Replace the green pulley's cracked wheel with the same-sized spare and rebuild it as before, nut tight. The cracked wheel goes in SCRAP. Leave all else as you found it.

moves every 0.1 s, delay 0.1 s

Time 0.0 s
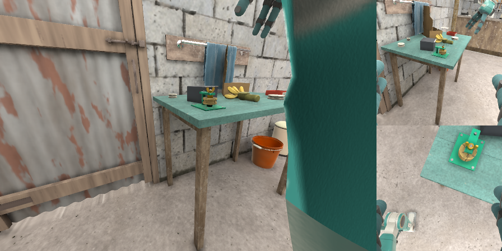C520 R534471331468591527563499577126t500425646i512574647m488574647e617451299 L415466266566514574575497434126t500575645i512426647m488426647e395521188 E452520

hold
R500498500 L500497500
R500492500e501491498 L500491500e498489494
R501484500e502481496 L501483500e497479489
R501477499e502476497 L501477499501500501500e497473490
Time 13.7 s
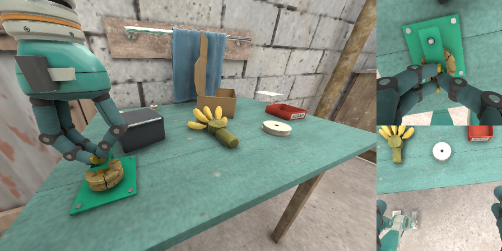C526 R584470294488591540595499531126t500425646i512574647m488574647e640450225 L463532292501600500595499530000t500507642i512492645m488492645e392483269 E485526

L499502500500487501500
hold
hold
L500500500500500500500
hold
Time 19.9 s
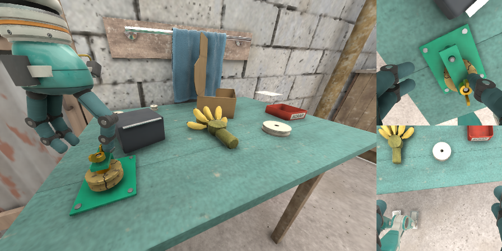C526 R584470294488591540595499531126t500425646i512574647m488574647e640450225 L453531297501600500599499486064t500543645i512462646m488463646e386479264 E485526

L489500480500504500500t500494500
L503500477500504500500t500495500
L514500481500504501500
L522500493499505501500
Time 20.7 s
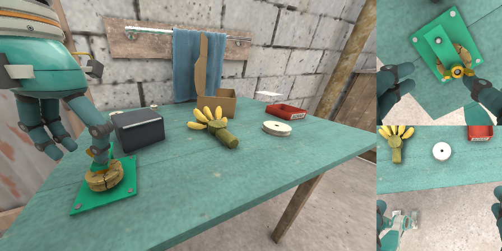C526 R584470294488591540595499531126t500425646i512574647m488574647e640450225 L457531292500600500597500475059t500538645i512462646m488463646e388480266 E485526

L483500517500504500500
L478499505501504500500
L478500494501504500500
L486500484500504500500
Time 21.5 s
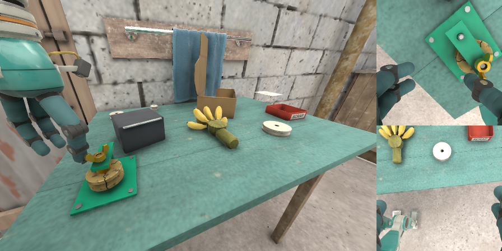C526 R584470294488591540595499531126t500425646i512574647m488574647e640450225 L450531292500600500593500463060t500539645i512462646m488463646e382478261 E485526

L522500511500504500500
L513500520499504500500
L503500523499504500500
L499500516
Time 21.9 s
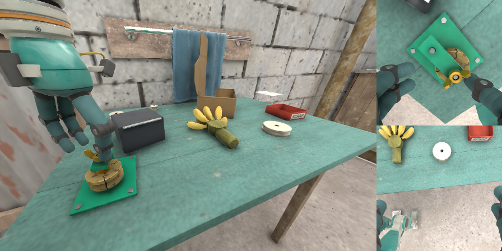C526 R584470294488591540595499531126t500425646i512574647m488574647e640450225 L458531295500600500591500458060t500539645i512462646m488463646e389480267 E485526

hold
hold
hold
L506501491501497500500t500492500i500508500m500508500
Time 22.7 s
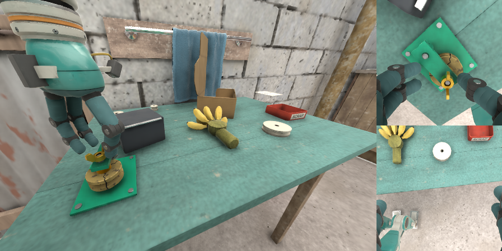C526 R584470294488591540595499531126t500425646i512574647m488574647e640450225 L461531294500600500593500463040t500529645i512472646m488472646e391481269 E485526

L502504497t500497499i500502499m500502499
L500503500t500498500i500502500m500502500
Lt500498500i500501500m500501500
Lt500493498i500505499m500505499
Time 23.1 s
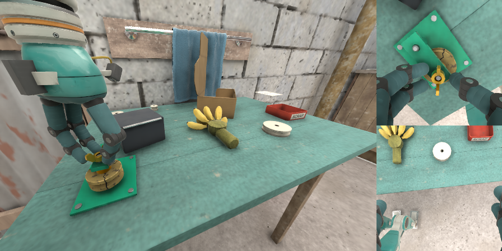C526 R584470294488591540595499531126t500425646i512574647m488574647e640450225 L463532291500600500594500467025t500521645i512479646m488480646e392482269 E485526

Lt500499500i500501500m500501500
Lt500497499i500502499m500502499
Lt500499501i500502501m500502501
Lt500497501i500503501m500503501
Lt500497501i500503501m500503501
Lt500496500i500505500m500505500
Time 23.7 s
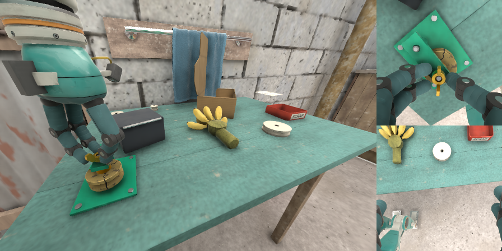C526 R584470294488591540595499531126t500425646i512574647m488574647e640450225 L463532291500600500594500467016t500516645i512483646m488484646e392482269 E485526

Lt500501500i500505500m500505500
Li500505500m500505500
Li500505500m500505500
Li500506500m500505500
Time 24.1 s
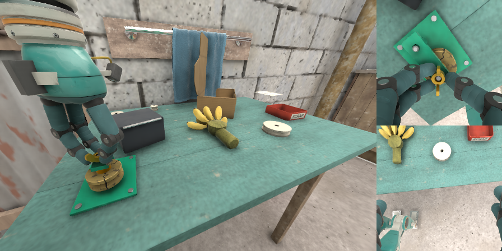C526 R584470294488591540595499531126t500425646i512574647m488574647e640450225 L463532291500600500594500467010t500516646i512489647m488490647e392482269 E485526

Li500500499m500506500
Lt500497499i500502499m500502499
Lt500492497i500505497m500504497
Lt500488495i500509496m500506496
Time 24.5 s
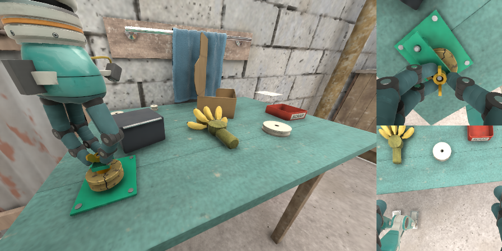C526 R584470294488591540595499531126t500425646i512574647m488574647e640450225 L463532291500600500594500467009t500517646i512490647m488492647e392482269 E485526

Lt500492498i500507498m500505498
hold
Lt500494498i500507498
hold
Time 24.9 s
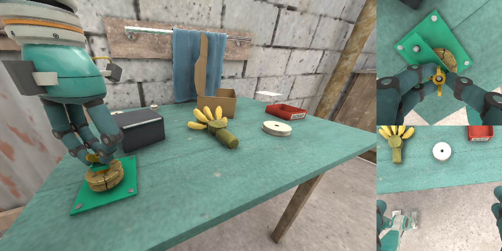C526 R584470294488591540595499531126t500425646i512574647m488574647e640450225 L463532291500600500594500467007t500515645i512490647m488492646e392482269 E485526

hold
L500500500500477500500
L500500500500454499500
L500499501500445499500e502503500
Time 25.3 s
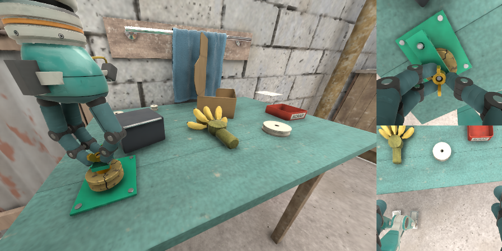C526 R584470294488591540595499531126t500425646i512574647m488574647e640450225 L463532291500600500600500499007t500515645i512491647m488492646e392483269 E485526

L500498501500448500500t500492497i500508497m500506498
L500497500500467500500t500491496i500509496m500506497
L500495500t500490496m500507497
L500493500t500492497i500508497m500505498
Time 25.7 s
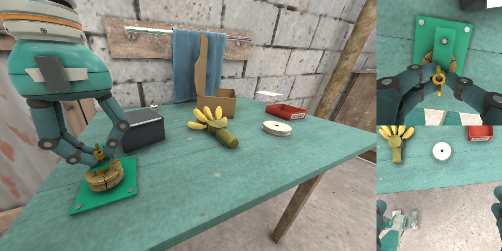C526 R584470294488591540595499531126t500425646i512574647m488574647e640450225 L463531291500600500589500546006t500515645i512491647m488493646e392484269 E485526

L501491501t500494497i500506497m500504498e500487503
L504490502e502481506
L509490504500501500500e507486509
L522494510499503500500t500493498e520495517
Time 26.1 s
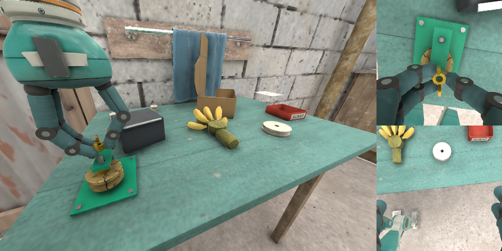C526 R584470294488591540595499531126t500425646i512574647m488574647e640450225 L464528292500600500589500546007t500515645i512491646m488493646e392479270 E485526

L535498517499504500500
L543504521500504500500
L544511521501504500500
L537524517501504500500
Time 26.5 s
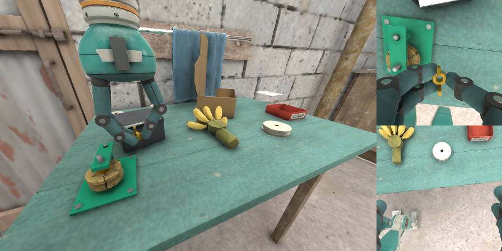C526 R584470294488591540595499531126t500425646i512574647m488574647e640450225 L479528299500600499591500541007t500515645i512491646m488493646e405478279 E485526

L529535514501504500500t500491497i500508497m500505498
L518537509500503500500t500490496m500506498
L510530505500502499500i500509497
L505521502t500492497i500508497m500505498
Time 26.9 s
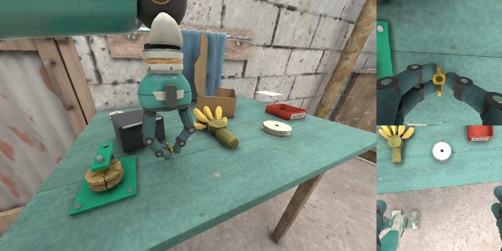C526 R584470294488591540595499531126t500425646i512574647m488574647e640450225 L490541305499600499593501537006t500515645i512491647m488492646e418485284 E485526

L501513501501501500500t500494497i500507497m500504498
L500508500
L500506500
L500503500t500493498
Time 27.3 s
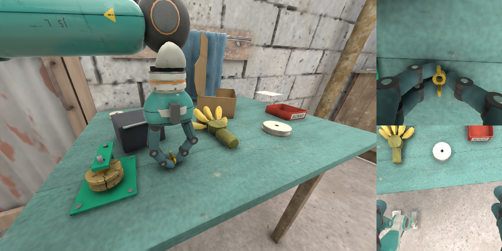C526 R584470294488591540595499531126t500425646i512574647m488574647e640450225 L491547305500600500593500536007t500515645i512491646m488492646e419488283 E485526

hold
Lt500492497i500507497m500505498
Lt500491497i500508497m500506498
Lt500493497i500507497m500505498
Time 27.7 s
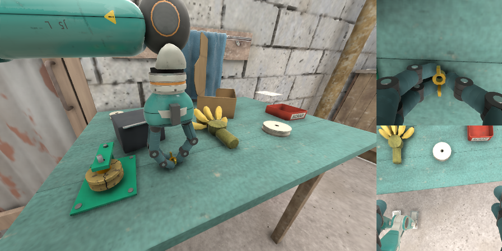C526 R584470294488591540595499531126t500425646i512574647m488574647e640450225 L491547305500600500593500536006t500515645i512491646m488492646e420488283 E485526

Lt500498499i500502499m500502499
Lt500501500i500499500m500499500
Lt500502500i500498500m500497500
Lt500503500i500496500m500496500
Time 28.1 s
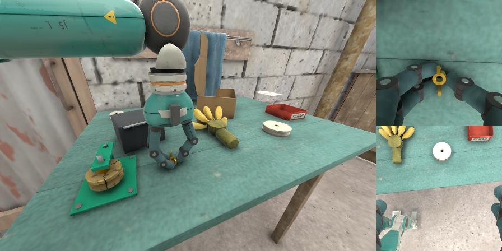C526 R584470294488591540595499531126t500425646i512574647m488574647e640450225 L491547305500600500593500536008t500516645i512490646m488492646e419488283 E485526

Lt500505500i500495500m500495500
Lt500514500i500484500m500482500
Lt500518500i500480500m500478500
Lt500517500i500481500m500479500
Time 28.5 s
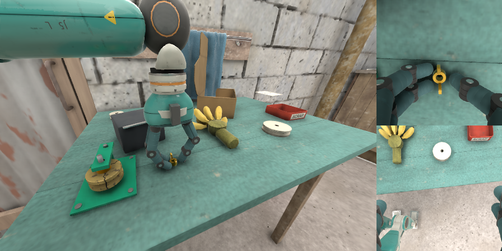C526 R584470294488591540595499531126t500425646i512574647m488574647e640450225 L491547305500600500593500536033t500527645i512478646m488478646e419488283 E485526

Lt500511500i500486500m500485500
Lt500499501i500491500m500490500
Lt500493501i500495501m500495501
Lt500492501i500499501m500498501
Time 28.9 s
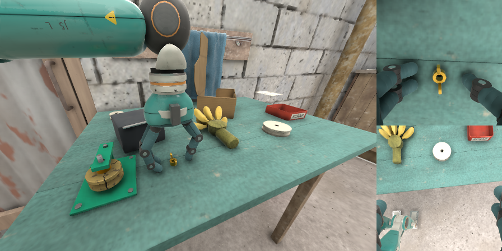C526 R584470294488591540595499531126t500425646i512574647m488574647e640450225 L491547305500600500593500536054t500536645i512465646m488465646e420488283 E485526

Lt500498499i500501500m500501500
Lt500495498i500508499m500508499
Lt500491498i500512499m500512499
L500500500t500491498i500511499
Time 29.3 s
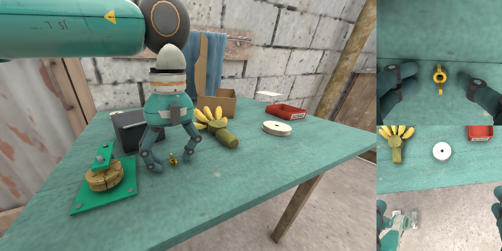C526 R584470294488591540595499531126t500425646i512574647m488574647e640450225 L491547305500600500593500536045t500529644i512468646m488467646e420488283 E485526

L500490500t500492498i500509499m500509499
L499478500t500494499i500508499m500507499
L494470498t500506502i500497501m500498501
L488468497t500508503i500495502m500496502
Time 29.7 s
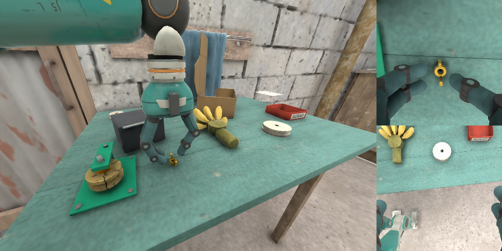C526 R584470294488591540595499531126t500425646i512574647m488574647e640450225 L490541305500600500593500536024t500520643i512479645m488478645e419486284 E485526

L479468494
L471469492
L463479490
L458491488
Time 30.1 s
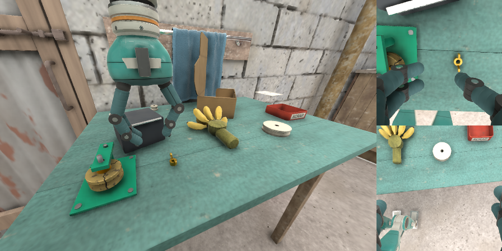C526 R584470294488591540595499531126t500425646i512574647m488574647e640450225 L480528302500600501593500536037t500528646i512474647m488474647e411479282 E485526

L458498488
L462500489
L473505492
L485511496
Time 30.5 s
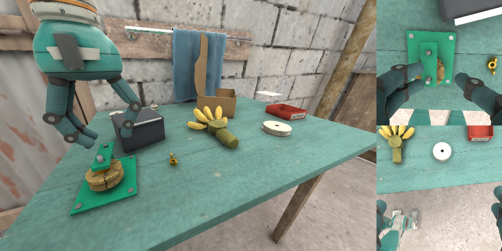C526 R584470294488591540595499531126t500425646i512574647m488574647e640450225 L463527297500600500593500536038t500528646i512473647m488474647e395477273 E485526

L494519499
L498524500
L500517500
hold
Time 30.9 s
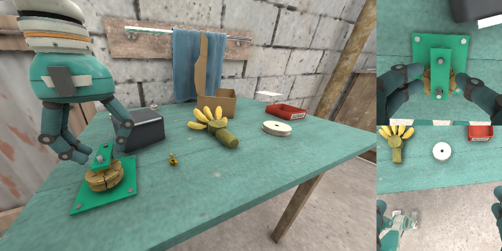C526 R584470294488591540595499531126t500425646i512574647m488574647e640450225 L461535296500600500593500536038t500528646i512473647m488474647e391481269 E485526

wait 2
Lt500495500i500505500m500505500
hold
Lt500495500i500506500m500505500
Lt500495500i500506500m500505500
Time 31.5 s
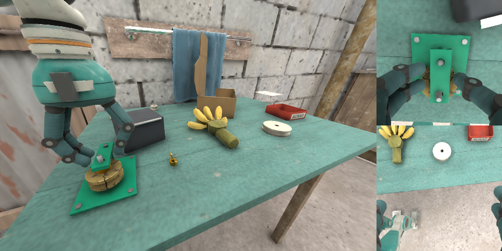C526 R584470294488591540595499531126t500425646i512574647m488574647e640450225 L461535296500600500593500536031t500525646i512477647m488477647e391481269 E485526

Lt500495500i500505500m500505500
Lt500495500i500506500m500505500
Lt500499500i500501500m500505500
Lt500497499i500503499m500502499
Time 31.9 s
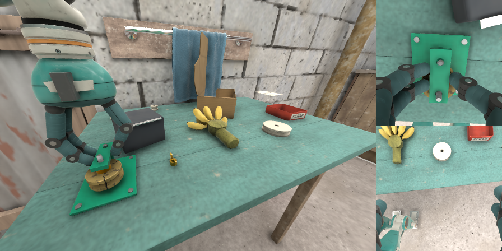C526 R584470294488591540595499531126t500425646i512574647m488574647e640450225 L461535297500600500593500536022t500520646i512481647m488481647e391481269 E485526

Lt500494497i500505498m500504498
L500501500t500490496i500507497m500505497
Lm500506498
hold
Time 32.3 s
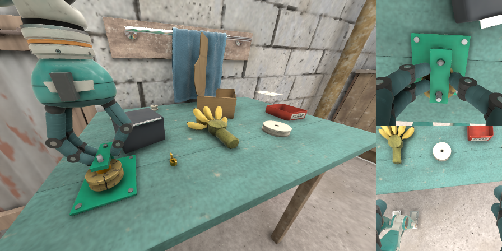C526 R584470294488591540595499531126t500425646i512574647m488574647e640450225 L461535297500600500593500536020t500520645i512482647m488482646e391481269 E485526

hold
L500495500i500507498
L500490500
L500485500
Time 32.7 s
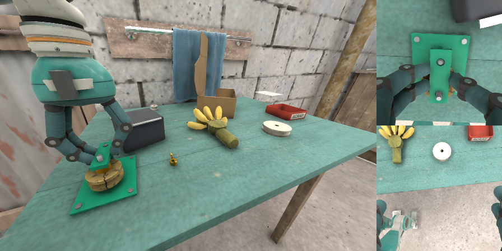C526 R584470294488591540595499531126t500425646i512574647m488574647e640450225 L461534296500600500593500536020t500519645i512482646m488482646e391481269 E485526

L499483500
L496484502
L490487505
L478493511
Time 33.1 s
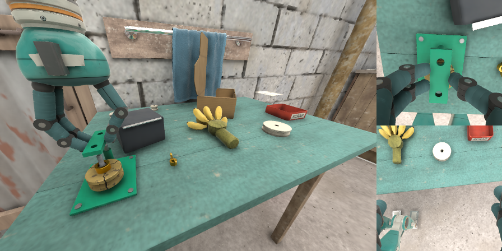C526 R584470294488591540595499531126t500425646i512574647m488574647e640450225 L459527297500600500593500536020t500519645i512482647m488482646e390477269 E485526

L466498516
L460505519
L459512519
L465525516
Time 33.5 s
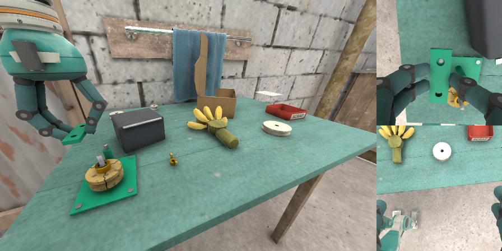C526 R584470294488591540595499531126t500425646i512574647m488574647e640450225 L445528304500600500593500536020t500519645i512482647m488482646e384475264 E485526

L474535512500500500500
L484535508
L491528505
L496520502
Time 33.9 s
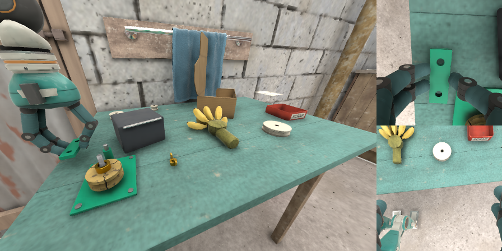C526 R584470294488591540595499531126t500425646i512574647m488574647e640450225 L435543309500600499593500536020t500519645i512482647m488482646e380481258 E485526

L499512500
L500508500
L500506500
hold
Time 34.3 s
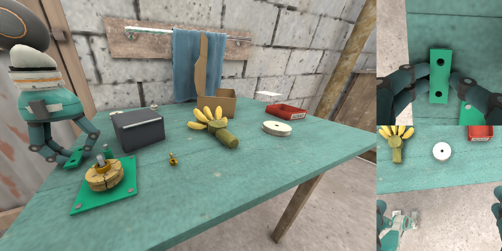C526 R584470294488591540595499531126t500425646i512574647m488574647e640450225 L434547309500600500593500536020t500519645i512482646m488482646e381483257 E485526

hold
L500500500
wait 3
Lt500495499i500504499m500504499
Lt500499500i500501500m500501500
Lt500501500i500499500m500499500
